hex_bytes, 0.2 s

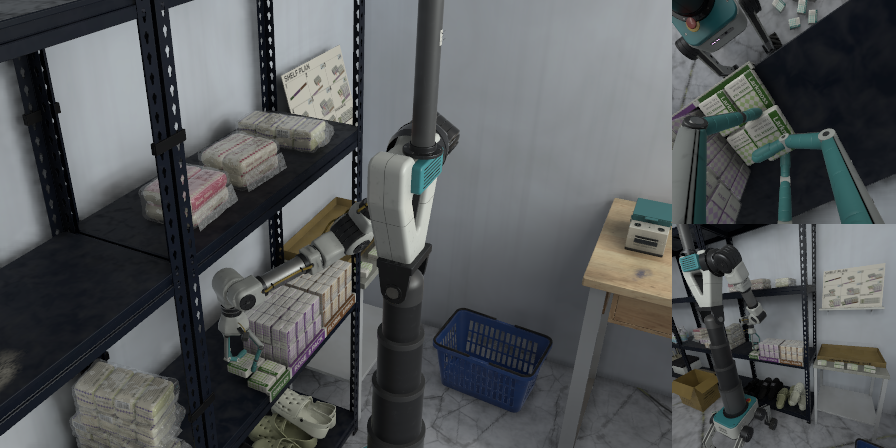R -286 1389 1625, 1 100 0, -100 1 -2, 68, tips 0 -41 200, -31 -18 157, -37 24 200. Base. Camera 2117, 0 49 87, 100 0 0

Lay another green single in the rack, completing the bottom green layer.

7A9848908800800800B27800800800800800800800800800800800800
